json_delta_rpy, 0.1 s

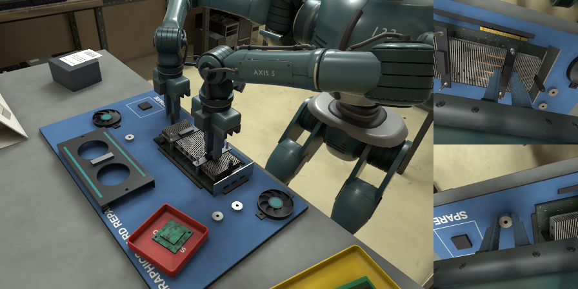R 364 -335 32, -1 1 -100, 7 100 1, 22. L 422 -112 68, 0 0 -100, 7 100 0, 19. Base. Camera 833 283 544, -57 -53 -63, -71 70 5

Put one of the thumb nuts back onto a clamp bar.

{"right": {"position": {"x": 0.1, "y": 0.0, "z": 8.9}, "rotation": {"roll": 0.0, "pitch": 0.0, "yaw": 4.0}, "grip": 0.00}, "left": {"position": {"x": 0.1, "y": 0.1, "z": 8.3}}}
